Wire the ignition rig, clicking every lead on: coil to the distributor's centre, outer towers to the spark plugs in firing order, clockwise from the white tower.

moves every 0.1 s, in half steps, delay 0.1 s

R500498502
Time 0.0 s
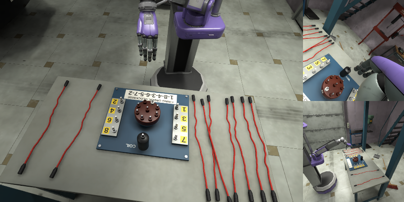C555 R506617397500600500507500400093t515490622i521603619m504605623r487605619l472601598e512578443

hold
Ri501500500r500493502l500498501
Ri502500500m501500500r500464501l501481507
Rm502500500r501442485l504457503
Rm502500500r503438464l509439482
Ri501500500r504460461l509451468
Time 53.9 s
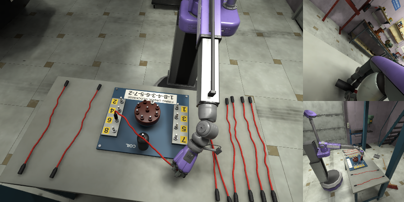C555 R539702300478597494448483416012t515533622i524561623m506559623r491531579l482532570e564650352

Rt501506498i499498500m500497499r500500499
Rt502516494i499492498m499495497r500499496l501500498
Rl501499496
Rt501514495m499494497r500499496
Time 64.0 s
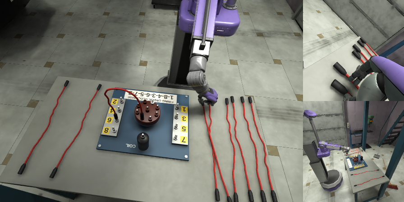C555 R581700392495600500600505506027t515526622i523568623m506569623r491531578l482533570e560641410

R497524503
R500512502
hold
hold
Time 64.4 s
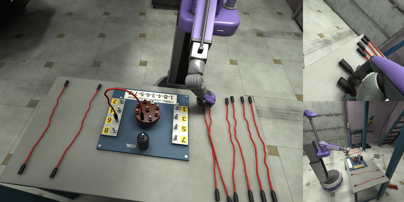C555 R581706393495600500600505506026t515526622i523568623m506568622r491531578l482533570e560645411

Ri501497500m500500501
Rt500504501i500494500m500497501
Rt500504500i500493499
Rt500505500i500494499m500496500
Rt500505500i500496499m500495500
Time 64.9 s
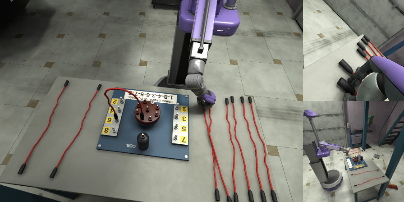C555 R581706393495600500600505506021t515529622i523563623m506567623r491531578l482533570e560645411

Rm500495500
R496504499t499500500i500503501m500496500
Ri500504501m500496501
Rm500496500
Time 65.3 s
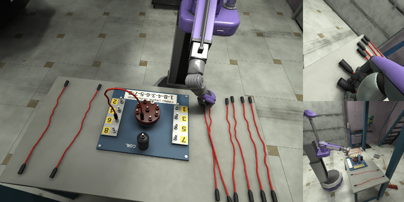C555 R581706393495600500600505506015t515532622i524561622m506562623r491531578l482533570e560645411

Rt500499500m500496500
Rm500495500
hold
Rt500502500i500499500m500500501
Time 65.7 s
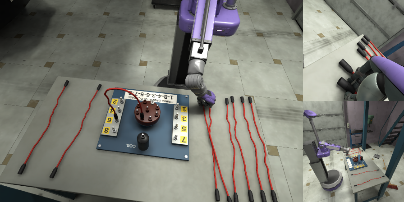C555 R581706393495600500600505506015t515530622i524564623m506558623r491531578l482533570e560645411

Rt502515495i499491498m499495497r500499498l501500499
Rt503528488i498484496m499489494r500499496l501499496
Rt505535481i497481493m499483490l502499496
Rt504532483i497482494r500499496l502499496
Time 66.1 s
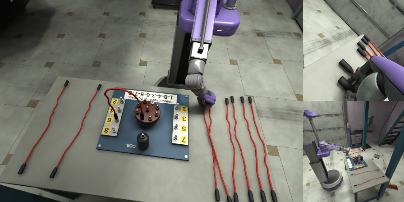C555 R581706393495600500600505506010t515534621i524561622m506557622r492531577l482532569e560645411

Rt505533482i497482494r500499496l502500496
Rr500499496l501499496
Rt505533482m502483492r500499496l501499496
Ri497480493r500499496l500499496
